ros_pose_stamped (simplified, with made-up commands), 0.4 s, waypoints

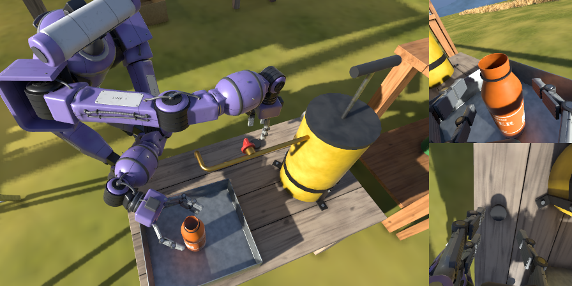R 723 180 129, 0 0 -100, 62 -79 0, 66. L 652 -294 144, 95 6 -30, 6 -100 0, 110. Camera 814 -470 903, -24 53 -81, 91 41 0
right_pose: {position: {x: 0.7225, y: 0.1799, z: 0.1290}, orientation: {x: -0.946, y: -0.325, z: 0.001, w: 0.000}}
right_gripper: {position: 0.0660}
left_pose: {position: {x: 0.6515, y: -0.2936, z: 0.1436}, orientation: {x: -0.805, y: -0.024, z: -0.592, w: 0.017}}
left_gripper: {position: 0.1101}

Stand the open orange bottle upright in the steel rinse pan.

right_pose: {position: {x: 0.7225, y: 0.1792, z: 0.1285}, orientation: {x: -0.945, y: -0.326, z: 0.001, w: 0.002}}
left_pose: {position: {x: 0.5788, y: -0.2989, z: 0.1780}, orientation: {x: -0.805, y: -0.022, z: -0.592, w: 0.015}}
